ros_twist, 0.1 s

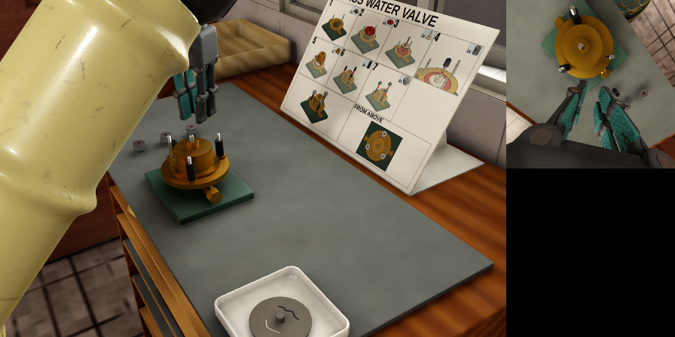R 753 43 1013, 0 0 -100, -18 98 0, 22. Camera 196 -589 1405, 63 57 -53, 65 -76 -5

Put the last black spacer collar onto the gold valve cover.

twist: {linear: {x: 0.008, y: 0.196, z: -0.143}, angular: {x: -0.02, y: 0.05, z: 1.00}}
gripper: {position: 0.022}
